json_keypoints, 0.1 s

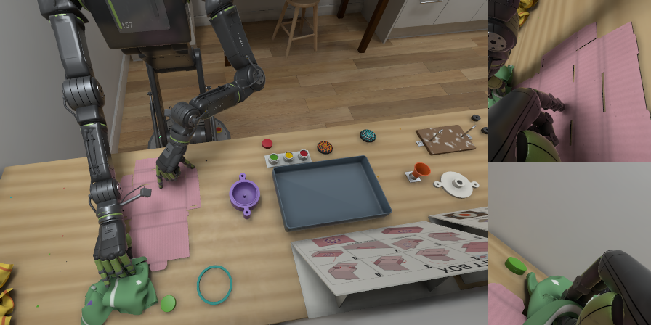R 787 -80 36, 64 11 -76, 74 13 65, 1, tips 16 33 123, 21 49 125, 5 47 126, -12 47 122, -28 88 110. L 503 39 11, 21 13 -97, -53 85 0, 72, tips 13 10 123, 16 -109 122, 6 -44 74, -10 -40 66, -21 -39 60. Base. Camera 920 207 749, -51 7 -86, 14 99 0
{"right": {"points": [710.2, -93.2, 126.6, 779.8, -80.9, 29.1, 795.1, -78.2, 42.5], "thumb": [16.1, 32.6, 123.3], "index": [20.9, 49.1, 125.2], "middle": [4.6, 47.4, 125.8], "ring": [-12.0, 46.8, 122.0], "little": [-27.9, 87.6, 109.7]}, "left": {"points": [477.7, 23.2, 127.1, 479.1, 78.3, 11.1, 527.6, 0.4, 10.9], "thumb": [12.6, 10.2, 123.3], "index": [16.0, -109.4, 122.2], "middle": [6.0, -43.8, 74.2], "ring": [-9.9, -39.8, 66.2], "little": [-21.4, -39.1, 59.9]}, "base": [0.0, 0.0, 0.000]}

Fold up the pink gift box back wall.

{"right": {"points": [710.7, -93.8, 127.0, 780.8, -81.7, 29.8, 795.6, -79.0, 42.9], "thumb": [19.3, 65.7, 107.7], "index": [18.6, 27.3, 113.6], "middle": [5.3, 36.6, 119.4], "ring": [-12.0, 47.5, 121.9], "little": [-27.9, 88.6, 109.7]}, "left": {"points": [466.1, 28.2, 119.4, 465.5, 83.4, 3.2, 515.0, 4.7, 2.6], "thumb": [22.5, 14.2, 122.5], "index": [17.0, -103.4, 124.2], "middle": [5.8, -44.0, 74.3], "ring": [-9.9, -39.7, 66.2], "little": [-21.2, -39.2, 60.3]}, "base": [-0.1, 0.0, 0.000]}
